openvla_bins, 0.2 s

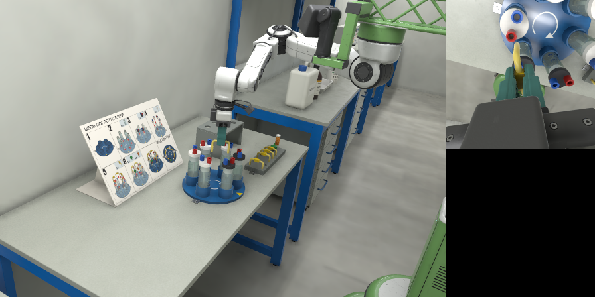R -7 -27 1350, -9 90 43, -1 -43 90, 12. Base. Camera 1583, 10 -90 -42

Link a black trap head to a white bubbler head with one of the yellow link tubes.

125 134 126 127 127 127 22 128 128 128
